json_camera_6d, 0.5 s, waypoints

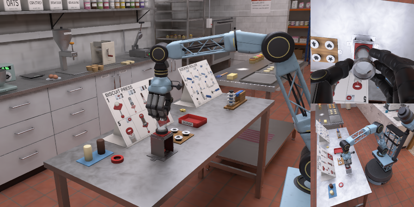R 32 45 1355, 3 95 31, -56 27 -78, 43, tips 0 -31 175, 30 23 177, 0 35 179, -30 23 177. Base. Camera 661, -3 -95 -30
{"arm": {"position": [0.032, 0.045, 1.355], "rotation": [0.825, 0.151, -0.544, -0.564, 0.267, -0.781], "gripper": 0.043, "thumb": [0.000, -0.031, 0.175], "index": [0.030, 0.023, 0.177], "middle": [0.000, 0.035, 0.179], "ring": [-0.030, 0.023, 0.177]}, "base": [0.000, 0.000, 0.000]}

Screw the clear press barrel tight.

{"arm": {"position": [0.032, 0.046, 1.353], "rotation": [0.119, 0.301, -0.946, -0.993, 0.063, -0.105], "gripper": 0.029, "thumb": [0.000, -0.019, 0.172], "index": [0.030, 0.021, 0.176], "middle": [0.000, 0.020, 0.176], "ring": [-0.030, 0.020, 0.176]}, "base": [0.000, 0.000, 0.000]}
